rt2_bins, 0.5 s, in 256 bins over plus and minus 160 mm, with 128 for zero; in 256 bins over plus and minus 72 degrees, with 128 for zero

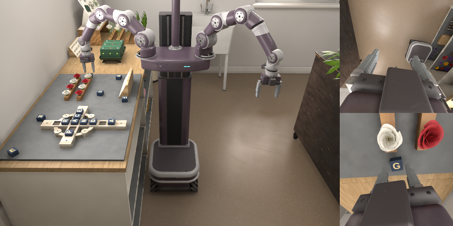R -118 -621 64, 0 1 -100, 12 -99 -1, 50. L 397 503 161, 0 0 -100, 0 -100 0, 94. Base. Camera 1763 -27 932, -84 0 -55, -1 100 0

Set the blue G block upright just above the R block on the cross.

0 129 127 110 128 128 128 229 128 128 128 128 128 128 0 128 128 128
